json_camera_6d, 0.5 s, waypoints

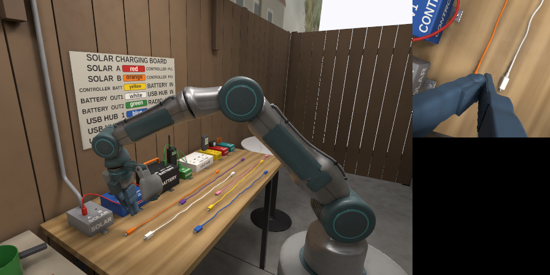R -236 234 763, 13 90 42, 89 8 -44, 0. Base. Camera 513, 0 -96 -27
{"arm": {"position": [-0.236, 0.234, 0.763], "rotation": [0.430, -0.431, 0.793, 0.894, 0.078, -0.442], "gripper": 0.000}, "base": [0.000, 0.000, 0.000]}

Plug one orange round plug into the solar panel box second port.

{"arm": {"position": [-0.267, 0.209, 0.743], "rotation": [0.523, -0.266, 0.810, 0.832, -0.046, -0.553], "gripper": 0.025}, "base": [0.000, 0.000, 0.000]}
